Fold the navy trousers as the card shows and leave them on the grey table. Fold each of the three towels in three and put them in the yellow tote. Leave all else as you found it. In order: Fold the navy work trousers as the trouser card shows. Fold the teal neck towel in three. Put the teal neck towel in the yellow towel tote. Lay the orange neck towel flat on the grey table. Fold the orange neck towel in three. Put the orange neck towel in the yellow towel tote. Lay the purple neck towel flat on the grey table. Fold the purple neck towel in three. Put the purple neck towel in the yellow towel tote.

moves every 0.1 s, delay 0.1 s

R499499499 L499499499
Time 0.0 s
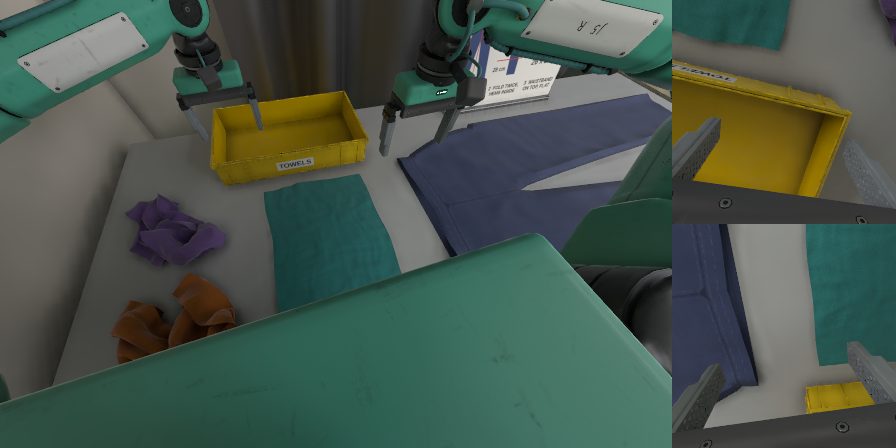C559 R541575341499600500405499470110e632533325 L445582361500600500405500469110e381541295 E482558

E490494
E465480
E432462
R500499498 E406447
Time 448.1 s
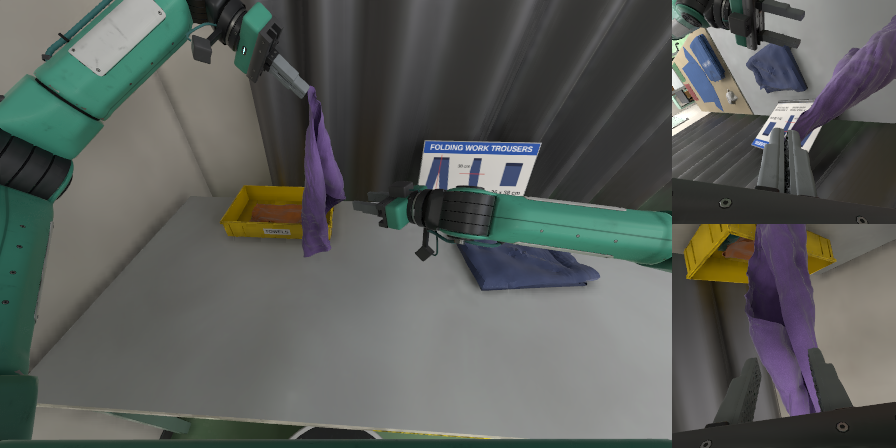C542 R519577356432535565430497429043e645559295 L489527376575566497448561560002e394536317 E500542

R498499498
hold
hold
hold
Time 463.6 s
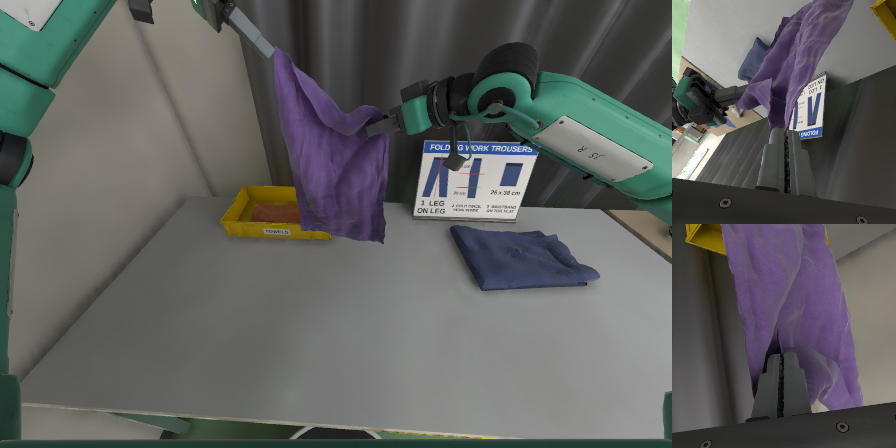C542 R522542367434550556434497425002e636548303 L474514374568573506461529587002e389530312 E500542

R499501503494502492500 L491515497505503504500
R498501502494503492500 L492515497505503503500e491506496
R498502503494503493500 L492515497504502503500
R498500502495502494500 L492513497504502503500
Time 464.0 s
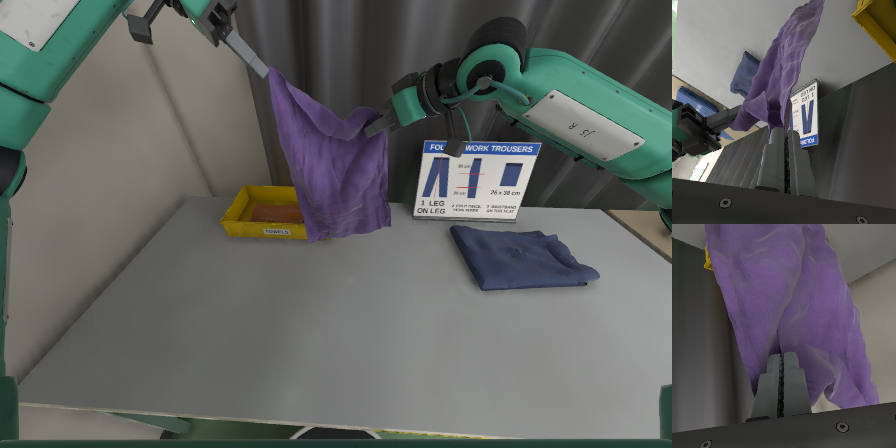C542 R521543369444564552431498428002e631542307 L470522373564576509463521591002e385532310 E500542

R498500502496502494500 L493511497503502503500
R499500502497502495500 L495509497503502502500
R499501501497501496500 L496508498502501502500
R499500501497501497500 L496506498502501502500
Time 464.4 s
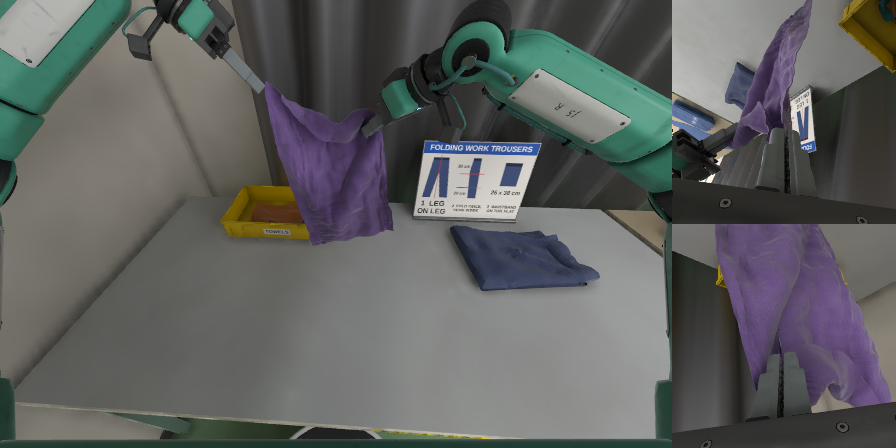C542 R520543370449570550429499429002e627539310 L468526373562578510465516592002e382535309 E500542

R499499501498501497500 L497505498
R499499500499501498500 L498503498501501501500
R499499500499500498500 L499502498
L500500498501500500500
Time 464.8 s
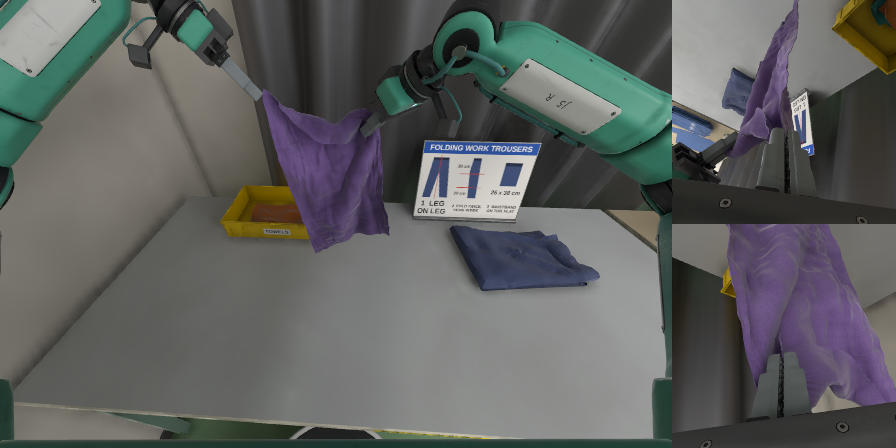C542 R520543371453574548429500430002e625537311 L466528372561579511466514593002e381536308 E500542

hold
L500499499
hold
hold
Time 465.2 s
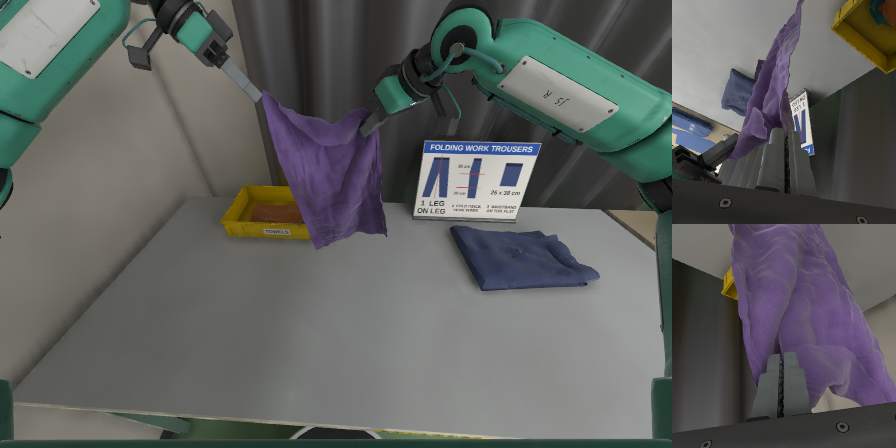C542 R520543371453574548429500430002e625537311 L466529372561578511466513593002e381536308 E500542

hold
L501499499
L502499499
hold
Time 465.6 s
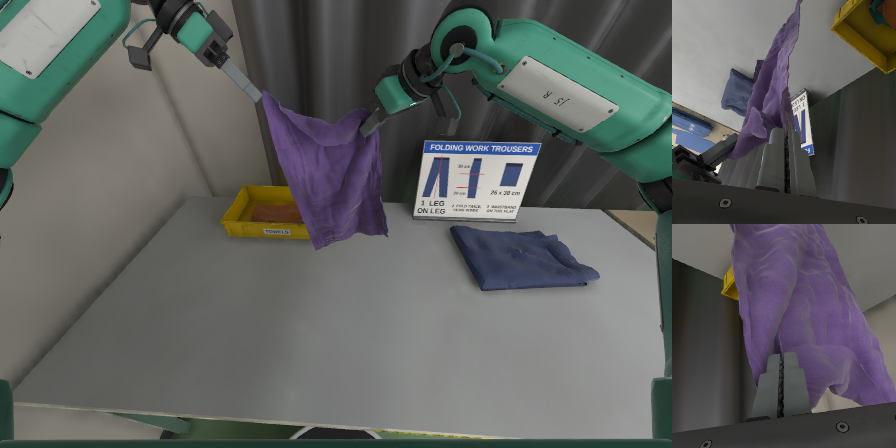C542 R520543371453574548429500430002e625537311 L466529373561578511466513593002e381536308 E500542

hold
hold
hold
hold
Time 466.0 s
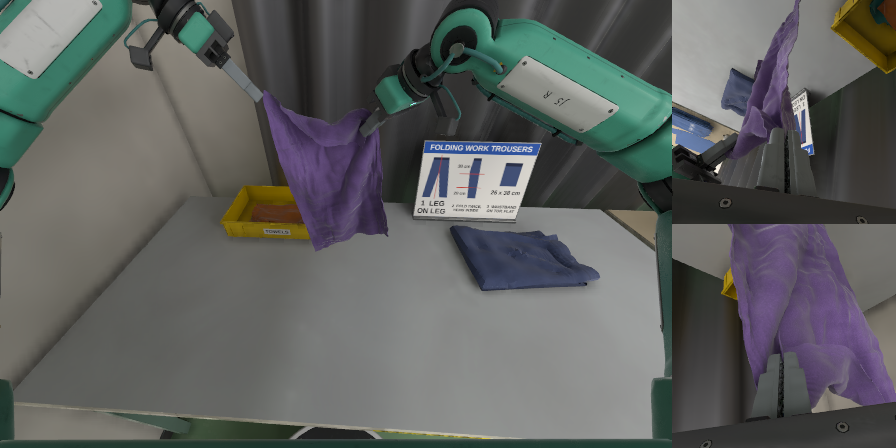C542 R520543371453574548429500430002e625537311 L466529373561578511466513593002e381536308 E500542

hold
hold
hold
hold
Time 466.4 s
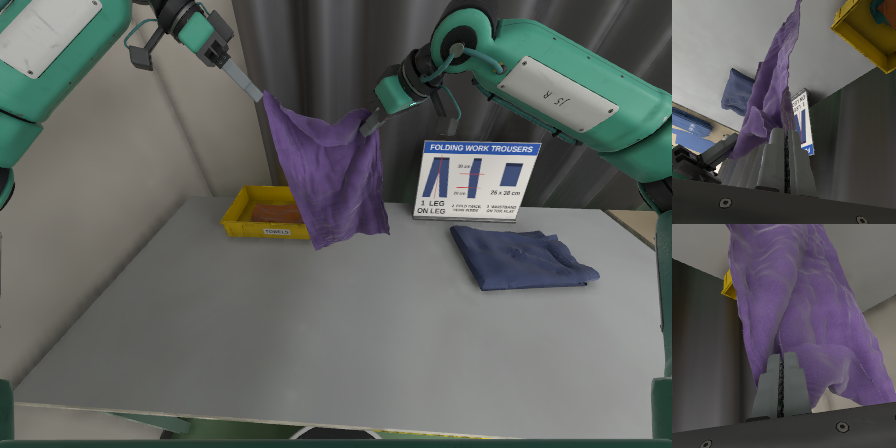C542 R520543371453574548429500430002e625537311 L466529373561578511466513593002e381536308 E500542

hold
B499494500
B497483500
B494469500
B491457500
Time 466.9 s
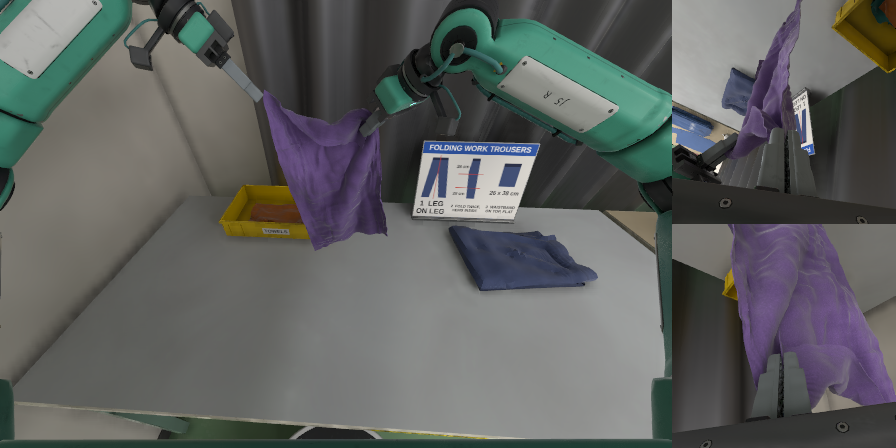C542 R520543371453575548429500430002e629537310 L467529373561578511466513593002e385536308 E500542

B489447500
B489442500
B489440501
B489442501
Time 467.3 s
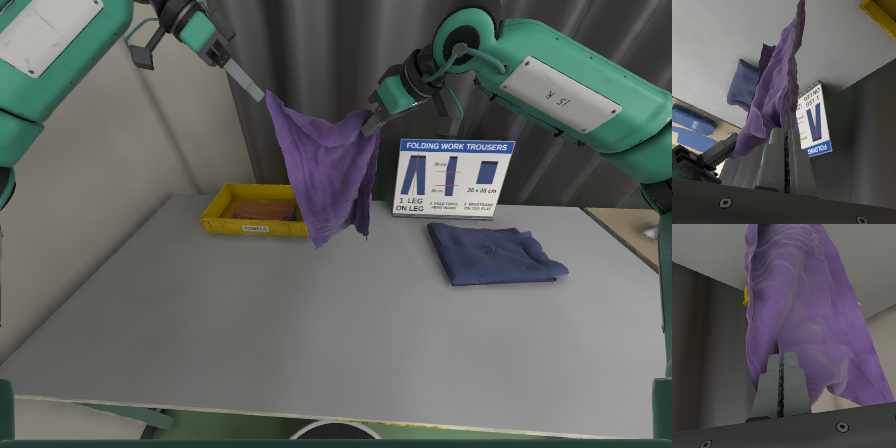C542 R520543371453574548429500430002e624537311 L467528373561579511466513593002e380536309 E500542

B490448500
B492458500
B494470500
B496484500
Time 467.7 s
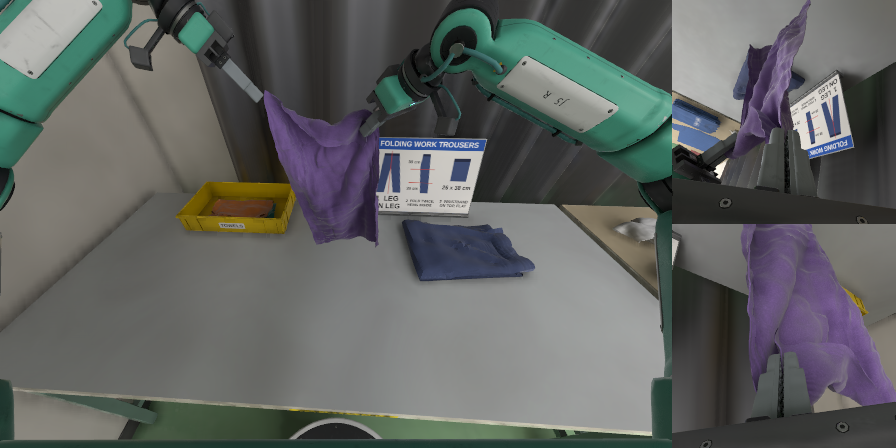C542 R519543371452574548429500430002e624537311 L466528373561579511466513593002e381536308 E500542

hold
hold
hold
hold
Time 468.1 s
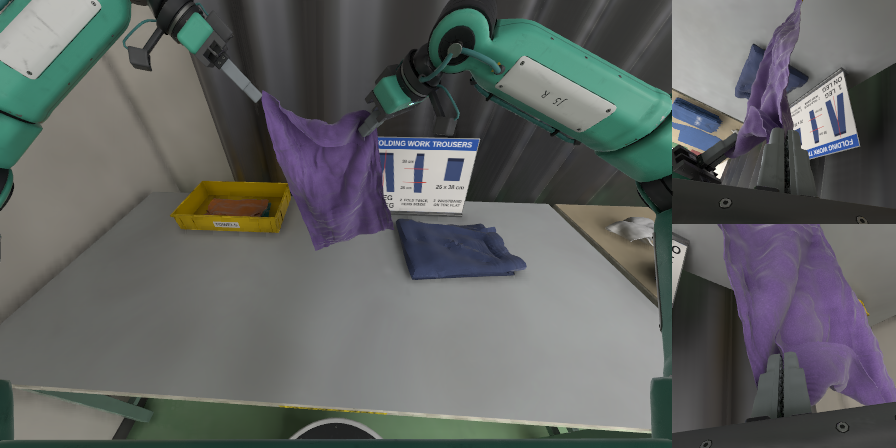C542 R519543371453574548429500430002e625537311 L466529373561578511466513593002e381536308 E500542

hold
hold
hold
hold
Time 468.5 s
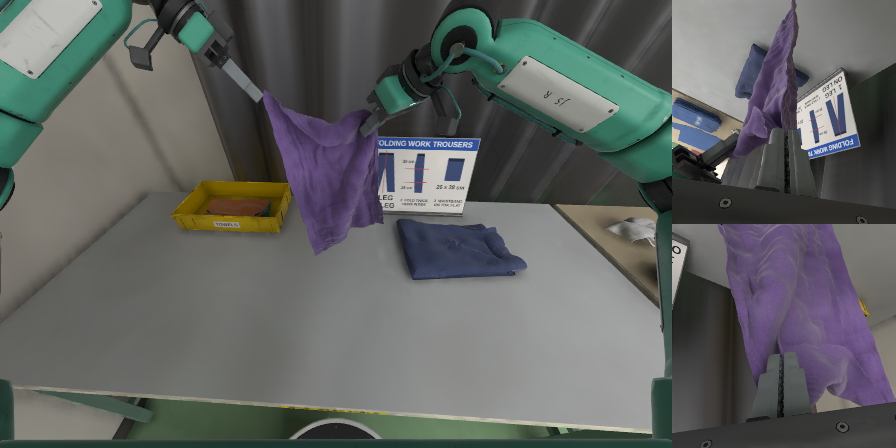C542 R520543371453574548429500430002e624537311 L466529373561579511466513593002e380536308 E500542

hold
hold
hold
hold
